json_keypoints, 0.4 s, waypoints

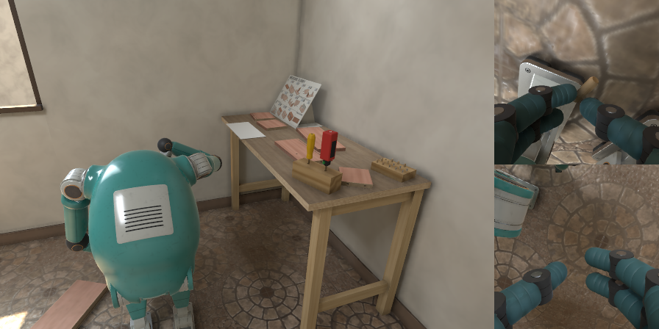R 345 -101 569, -12 6 -99, 92 39 -9, 14, tips 0 -16 145, 12 15 146, -12 15 147. L 163 66 109, -41 8 -91, 31 -93 -22, 7, tips 0 11 144, 12 -8 145, -12 -18 147. Base. Camera -1079 -56 1325, 87 -29 -41, -31 -95 1
{"right": {"points": [359.3, -108.5, 687.6, 329.1, -108.0, 570.2, 360.3, -94.8, 567.2], "thumb": [0.0, -16.3, 145.2], "index": [11.5, 14.8, 146.5], "middle": [-11.5, 14.9, 146.8]}, "left": {"points": [212.1, 56.7, 218.0, 167.5, 53.1, 105.8, 159.1, 78.4, 111.6], "thumb": [0.0, 11.3, 144.1], "index": [11.5, -8.1, 145.5], "middle": [-11.5, -18.0, 146.5]}, "base": [0.0, 0.0, 0.000]}

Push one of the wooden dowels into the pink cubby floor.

{"right": {"points": [359.3, -108.5, 687.6, 328.8, -108.1, 570.2, 360.6, -94.6, 567.2], "thumb": [0.0, -16.4, 145.2], "index": [11.5, 15.4, 146.9], "middle": [-11.5, 15.4, 146.6]}, "left": {"points": [212.0, 56.5, 217.3, 166.3, 56.4, 105.9, 160.1, 74.9, 110.2], "thumb": [0.0, 3.5, 141.2], "index": [11.5, -0.9, 142.2], "middle": [-11.5, -18.4, 146.7]}, "base": [-0.1, 0.0, 0.000]}
